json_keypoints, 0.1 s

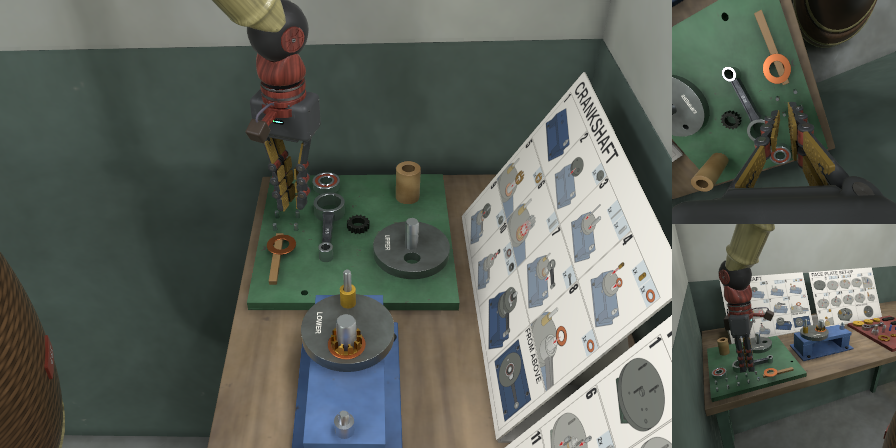R 596 157 67, -1 -1 -100, -77 64 0, 14. Camera 418 -713 743, 21 74 -64, 95 -31 -4
{"arm": {"points": [597.2, 158.0, 186.7, 609.3, 145.7, 66.8, 583.3, 167.3, 66.7]}}

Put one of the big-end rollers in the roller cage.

{"arm": {"points": [597.9, 157.6, 185.0, 609.8, 146.4, 65.0, 583.7, 167.9, 65.1]}}
